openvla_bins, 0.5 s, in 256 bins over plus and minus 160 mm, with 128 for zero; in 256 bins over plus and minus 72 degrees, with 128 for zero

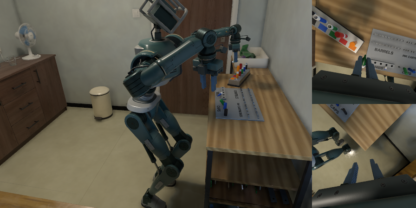R 218 -71 940, 17 82 55, 70 29 -65, 36. L 558 -307 1594, 16 89 43, -21 45 -87, 12. Base. Camera 1486, -5 -89 -45

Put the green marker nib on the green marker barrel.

128 128 128 128 128 128 84 164 109 171 108 178 95 0 128 128 128
